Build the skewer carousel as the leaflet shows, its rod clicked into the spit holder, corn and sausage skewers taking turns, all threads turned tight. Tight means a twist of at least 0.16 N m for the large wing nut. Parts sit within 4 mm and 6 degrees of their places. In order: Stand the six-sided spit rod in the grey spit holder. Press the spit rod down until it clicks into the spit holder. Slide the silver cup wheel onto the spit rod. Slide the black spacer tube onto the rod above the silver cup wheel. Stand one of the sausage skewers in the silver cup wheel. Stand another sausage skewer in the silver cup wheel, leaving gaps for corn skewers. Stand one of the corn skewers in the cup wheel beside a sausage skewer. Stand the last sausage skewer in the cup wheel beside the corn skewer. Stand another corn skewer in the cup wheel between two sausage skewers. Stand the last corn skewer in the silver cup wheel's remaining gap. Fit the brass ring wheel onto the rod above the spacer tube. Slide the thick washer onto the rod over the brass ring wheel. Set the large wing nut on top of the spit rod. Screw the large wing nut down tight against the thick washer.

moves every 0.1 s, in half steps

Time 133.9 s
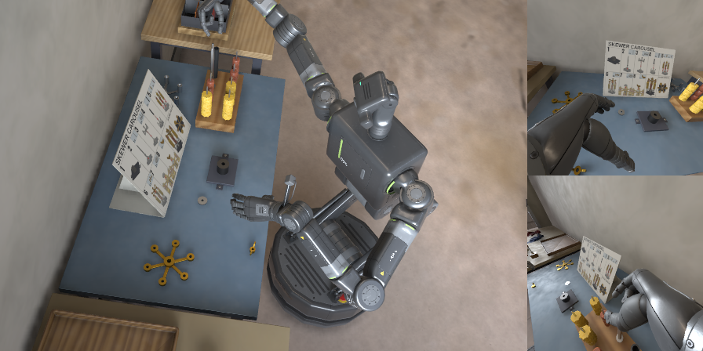C554 R494826637526575440408500461016t515525625i515569626m506543573r490540566l479539560e563824642 L533861486496572570600500506096t515512623i521394624m504394625r487393622l472396602e615864409

R502518498t500501500
R502540500
R504564500
R504582500
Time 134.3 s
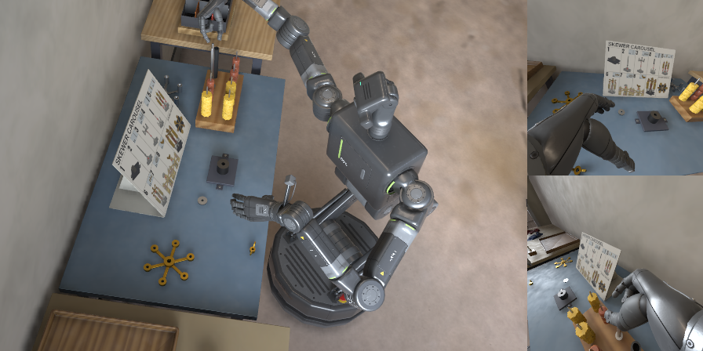C554 R494834637526575440408500461015t515526625i515569626m506543574r490540566l479539560e566826644 L533861485496572570600500506096t515512623i521394624m504394625r487393622l472396602e615864409

R504584500
R502574500
R502560498
R502542498
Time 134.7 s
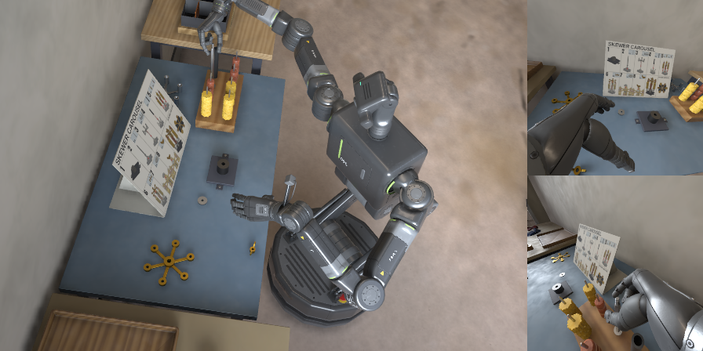C554 R494850637526575439408500461015t515526625i515569626m506543574r490540566l479539560e571830646 L533861486496572570600500506096t515512623i521394624m504394625r487393622l472396602e615864409

R502526498
R502512500
hold
hold
hold
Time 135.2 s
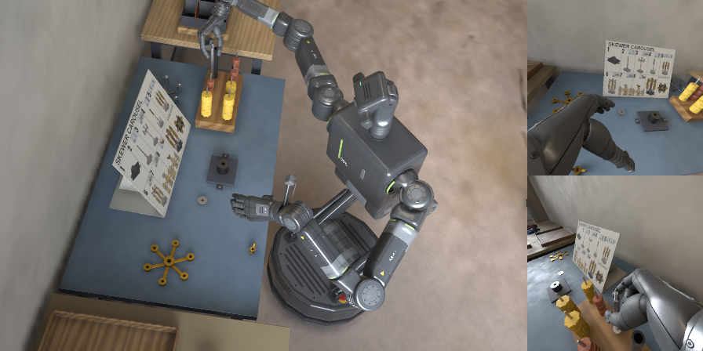C554 R495853638526575439408500461015t515526625i515569626m506543574r490540566l479539560e572831646 L533861486496572570600500506096t515512623i521394624m504394625r487393622l472396602e615864409

R502494498t500505500i500495500
Rt500506500i500493500
Rt500506500
Rt500506500i501493500
